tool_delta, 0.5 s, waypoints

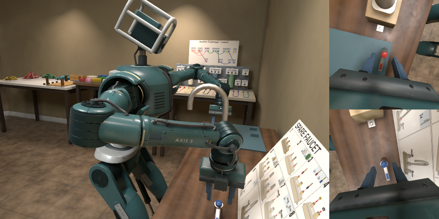R 164 393 542, 8 96 26, 96 0 -29, 46. L 288 384 1089, -7 96 -27, -96 1 29, 46. Base. Camera 458, 1 26 97, 100 -3 0

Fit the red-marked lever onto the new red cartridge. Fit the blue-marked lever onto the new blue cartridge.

R500499547499500501500 L502502547499500500500 B500500500
